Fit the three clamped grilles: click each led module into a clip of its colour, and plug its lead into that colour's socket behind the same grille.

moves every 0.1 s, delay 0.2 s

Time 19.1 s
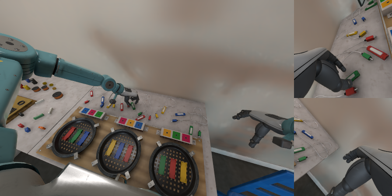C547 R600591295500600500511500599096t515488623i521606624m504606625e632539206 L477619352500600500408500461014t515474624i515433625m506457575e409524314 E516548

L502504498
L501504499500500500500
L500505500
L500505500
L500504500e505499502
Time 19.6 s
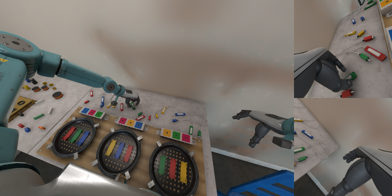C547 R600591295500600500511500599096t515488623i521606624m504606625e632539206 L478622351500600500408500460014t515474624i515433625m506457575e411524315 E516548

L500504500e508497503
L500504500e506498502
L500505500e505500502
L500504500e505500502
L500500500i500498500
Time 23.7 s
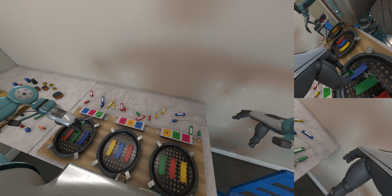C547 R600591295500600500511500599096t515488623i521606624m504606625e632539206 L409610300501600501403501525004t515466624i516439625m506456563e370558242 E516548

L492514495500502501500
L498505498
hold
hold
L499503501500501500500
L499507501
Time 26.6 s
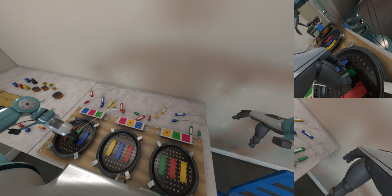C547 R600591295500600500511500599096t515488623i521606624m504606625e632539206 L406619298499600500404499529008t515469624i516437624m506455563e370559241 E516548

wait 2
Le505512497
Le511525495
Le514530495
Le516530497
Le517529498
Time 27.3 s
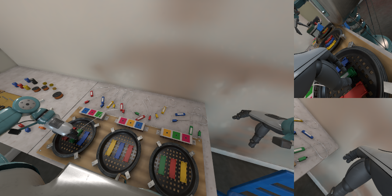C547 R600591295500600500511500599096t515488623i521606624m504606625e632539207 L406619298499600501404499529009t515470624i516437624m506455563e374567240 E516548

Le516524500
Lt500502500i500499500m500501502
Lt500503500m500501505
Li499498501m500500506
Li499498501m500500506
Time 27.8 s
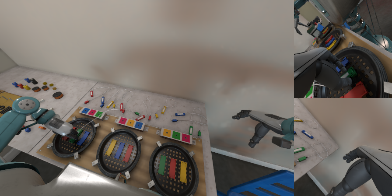C547 R600591295500600500511500599096t515488623i521606624m504606625e632539207 L406619298499600500404499529010t515471624i516436624m506455564e380577240 E516548

Li499498501m500499504
L501496501t500499500i499500500m500501506
L504486503499498500500t500494499i500506498m500501503e493491504
L510478507497494501500t500500501i500502499m500501503e487482509
L518476512493489501500t500495499i501506499m500500499e484476517
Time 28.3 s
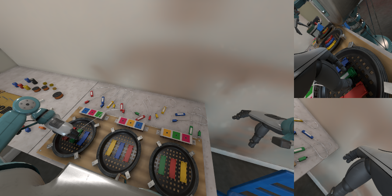C547 R600591295500600500511500599096t515488623i521606624m504606625e632539207 L407618298499600500404499528012t515472624i515434625m506456573e379575240 E516548

L524478516491486500500t501490498i502510498m500500497e487479523
L529484519490484500500t500502500i500497501m500500501
L531491521490484500500
L532496522490484500500e502497529
L532499522491484499500t500503501e505500528
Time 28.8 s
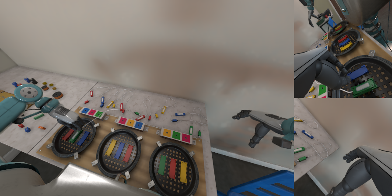C547 R600591295500600500511500599096t515488623i521606624m504606625e632539206 L418607306499599485400500505003t516467623i516440624m506457573e373565253 E516548

L533500522491484498500i499499500e505500527
L533501522491484498500e507502526
L532501522491483497500
L531501522491483497500
L532501522491484496500
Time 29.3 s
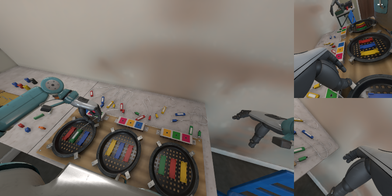C547 R600591295500600500511500599096t515488623i521606624m504606625e632539206 L436606317507595468403499476011t515472624i515435625m506457574e377566267 E516548

L532501522492484495500
L532501521492484495500
L531501520492484495500
L531502520492484494500
L531504520493484494500
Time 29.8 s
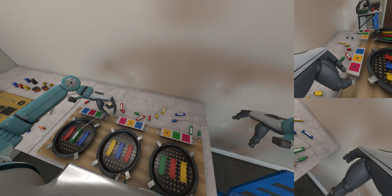C547 R600591295500600500511500599096t515488623i521606624m504606625e632539207 L456606329528586457416500446011t515472625i515435625m506457574e386574277 E516548

L530506520493484493500
L529511519493484493500
L526518517494484493500
L522523513495485493500
L515526509496489495500
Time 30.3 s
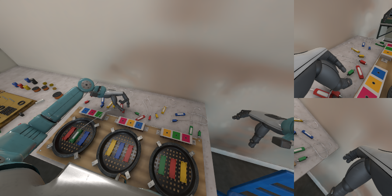C547 R600591295500600500511500599096t515488623i521606624m504606625e632539206 L473611339551575457436500424011t515472625i515435625m506457574e397583280 E516548

L509522505498493497500
L504511503
L501503501
L500500500
hold
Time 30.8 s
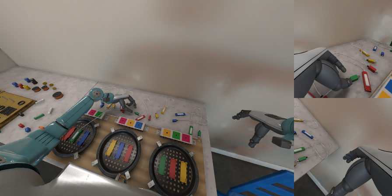C547 R600591295500600500511500599096t515488623i521606624m504606625e632539207 L478619342559570461445500417011t515472625i515435625m506457574e401588278 E516548

L501501499500498500500
L504503496500495499500
L507504493500492499500
L508505492500491500500
L506506493500493500500
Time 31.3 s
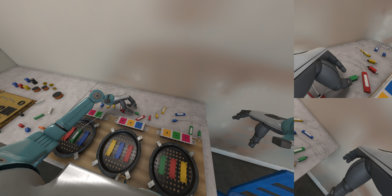C547 R600591295500600500511500599096t515488623i521606624m504606625e632539206 L479620341562570465451500413011t515472625i515435625m506457574e401590275 E516548

L503510496
L501512499500499500500
L500508500
L500503500t500495500i500504500
L500502499500500500500
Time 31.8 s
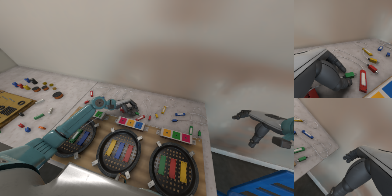C547 R600591295500600500511500599096t515488623i521606624m504606625e632539207 L481624339565570469456500410011t516472625i515435625m506457574e401592271 E516548

L500501499t499494500i501504500
Lt499495500i501505500
Lt499495500
Lt498494499i500504500
Lt499497499i500502499
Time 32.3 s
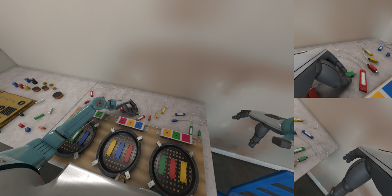C547 R600591295500600500511500599096t515488623i521606624m504606625e632539207 L481624339565569469457500410002t517466625i516440626m506457574e401592271 E516548

Lt499493497i501507497m500500498
Lt500488496i502512496m500500497
Lt499490497i501509497m500500497
Lt499495498i501505499m500500497
L499497500t499492498i501507498m500500497
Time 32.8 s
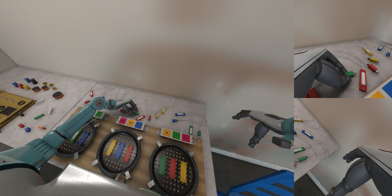C547 R600591295500600500511500599096t515488623i521606624m504606625e632539207 L481624339565570469456500410000t517464624i516441625m506456572e401592271 E516548

L496488500501502502500t499493498i501506498m500500497
L495480500503505505500t500494498i501505498m500500497
L495478500505509509500m500500497
L496479500506512511500i501506498m500500497
L495480499507513512500m500500497
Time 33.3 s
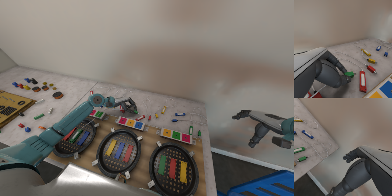C547 R600591295500600500511500599096t515488623i521606624m504606625e632539207 L479618339557576468450501413001t516464624i516441625m507456567e398588275 E516548

L494481498508513511500i500506499m500499498
L492482498509513511500
L491483498509513510500
L490484498509512510500i501506498
L489486497510512510500
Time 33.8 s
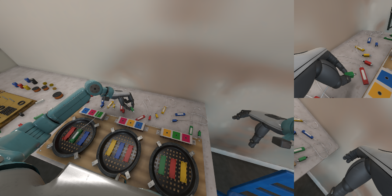C547 R600591295500600500511500599096t515488623i521606624m504606625e632539207 L474608338532590470431500428001t516464624i516441626m507455564e395580283 E516548

L487487497510513509500
L486489496511513508500
L485491496511513508500
L484493495511513508500
L483494496512513507500
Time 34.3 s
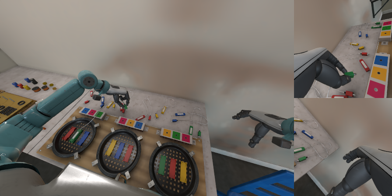C547 R600591295500600500511500599096t515488623i521606624m504606625e632539207 L466602337510598484416500446001t516464624i516441625m507455565e390572285 E516548

L483496495512512506500
L482498495512512505500
L482499495513513505500
L482500495513513504500
L481500495513512504500
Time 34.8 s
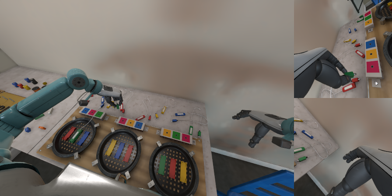C547 R600591295500600500511500599096t515488623i521606624m504606625e632539206 L455600335497599510405500470001t516464624i516441625m507455565e381564280 E516548

L480501495513512503500
L481501495513513502500e481472479
L483501495513512502500e487489476
L483501495513512501500e493508471
L481503494513512501500t501495499
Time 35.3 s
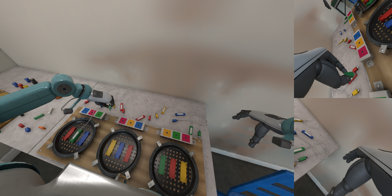C547 R600591295500600500511500599096t515488623i521606624m504606625e632539207 L446600333497595532400500490001t516464624i516441625m507455565e372553269 E516548

L479503495514512500500
L478504495514512500500t501493498i501507497
L478505495514512499500t501494498i501505498
L479507496514513499500
L481509497513512498500
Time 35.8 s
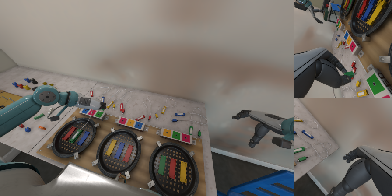C547 R600591295500600500511500599096t515488623i521606624m504606625e632539206 L435602331510582557401501516001t517464624i516441625m507455565e373565250 E516548

L483512497510509499500t500495499
L486514498506505499500
L492509499
L498503500501501500500
hold
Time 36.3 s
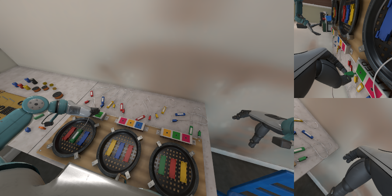C547 R600591295500600500511500599096t515488623i521606624m504606625e632539207 L428607330519574565404501527001t517464624i516441625m507455565e377572241 E516548

hold
L499502499t501494498i501506498
L498503498i501507498
L498505498m500500499
L499505499t500493498
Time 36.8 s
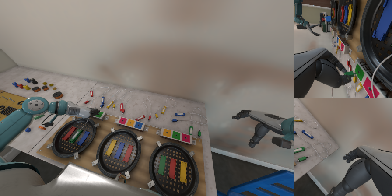C547 R600591295500600500511500599096t515488623i521606624m504606625e632539206 L428608330519573565404500527001t517464624i516441625m507455565e377572240 E516548

L500506500
L500506501
L500506500
L500507500
Lt502492498i501508498
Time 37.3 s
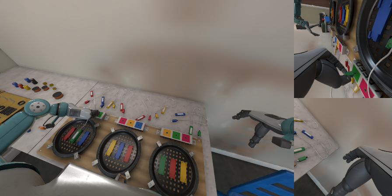C547 R600591295500600500511500599096t515488623i521606624m504606625e632539207 L428610330519573566404500528001t516464624i516441625m507455564e377573240 E516548

L499504500t502490497i501510497m500500499
Lt503489496i502512496
Lt502488496i502513495
Lt503486495i503515494
Lt503483494i503518493
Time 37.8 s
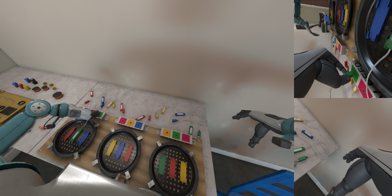C547 R600591295500600500511500599096t515488623i521606624m504606625e632539207 L427611330519573566404500527000t516464624i516441625m507455563e378573240 E516548

L499504500499500499500t504480492i504520492
L498505499499500498500t503479492
L498506499498500497500i503521491
L497507500498500497500
L498508502499500498500
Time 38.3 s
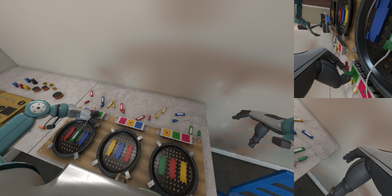C547 R600591295500600500511500599096t515488623i521606624m504606625e632539207 L427611329522573565404504528000t516462624i521441625m507455563e378574239 E516548

L499509503499500498500t505481492i498522490
L498510503
L498511502t508481493i498522490
Lt504481493i495519492
hold
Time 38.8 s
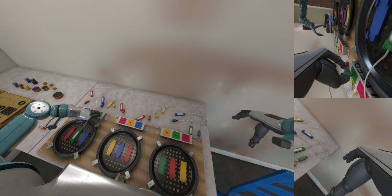C547 R600591295500600500511500599096t515488623i521606624m504606625e632539207 L427613330524573564404507528000t512462623i518442625m507455563e379575240 E516548

hold
Lt506480492i503521491
hold
Lt506482493i502519492
L500504501500499503500t503492497i500509497
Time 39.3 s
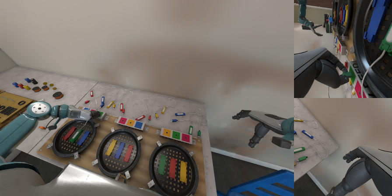C547 R600591295500600500511500599096t515488623i521606624m504606625e632539207 L427613330524573564404507528000t511462623i519441625m507455563e379576240 E516548

L500501501501499507500t500501500i499500500
L500500501501500507500t500501500i499499500
Lt500501500i499498500
L499500501t500502500i500498500
Lt500504500i500497500
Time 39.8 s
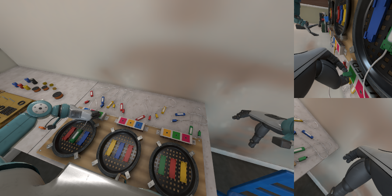C547 R600591295500600500511500599096t515488623i521606624m504606625e632539207 L427613330518574565404500527002t511464623i518438625m507455563e378574240 E516548

Lt502508501i499493500m500501505
Lt503508501i498492500m500502507
Li498496500m500501509
Lt502503500i498501500
Lm499499504e505507499
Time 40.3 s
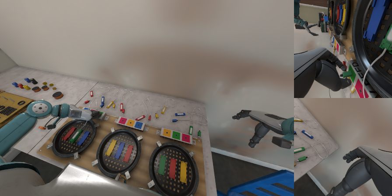C547 R600591295500600500511500599096t515488623i521606624m504606625e632539207 L427613330518574565404500527014t514473624i516431625m507457571e378574240 E516548

Le514520497
Lt501500500m500500502e522529497
Le526530499
Lm500500501e527529501
L500500500e523523503
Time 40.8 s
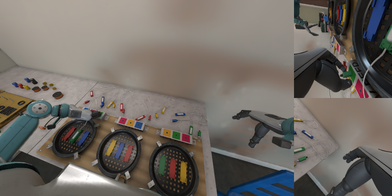C547 R600591295500600500511500599096t515488623i521606624m504606625e632539206 L427613330519573565404500527013t515473624i515433625m506457574e386584239 E516548

Le512512502
hold
hold
hold
L499491494
L497480488498499500500
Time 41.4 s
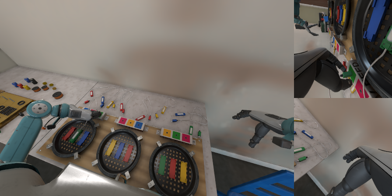C547 R600591295500600500511500599096t515488623i521606624m504606625e632539206 L427612330518574565404500527013t515473624i515433625m506457574e392590240 E516548

L496470490493495502500
L497465498488492503500
L497472517485490503500
L497483535485490502500
L496492544485489501500
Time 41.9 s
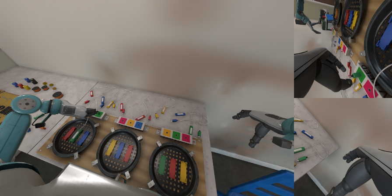C547 R600591295500600500511500599096t515488623i521606624m504606625e632539207 L425599327511582557402500519013t515473624i515433625m506457574e384583246 E516548

L496497545485489501500
L496502544485489501500
L495508544485489500500
L495517541485489499500
L496525536485490498500
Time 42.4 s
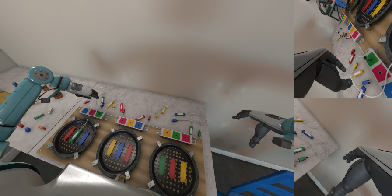C547 R600591295500600500511500599096t515488623i521606624m504606625e632539206 L422598351499596529400500497013t515473624i515433625m506457574e381569274 E516548

L498532530485490498500
L499535525486490498500
L500533518490492498500
L500528511494495499500
L501517505
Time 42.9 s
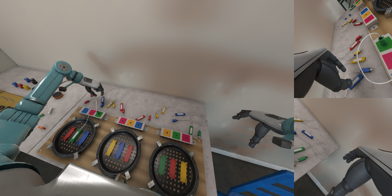C547 R600591295500600500511500599096t515488623i521606624m504606625e632539206 L420612365500600504402500480013t515473624i515433625m506457574e394570292 E516548

hold
hold
L500500500500500500500
hold
hold
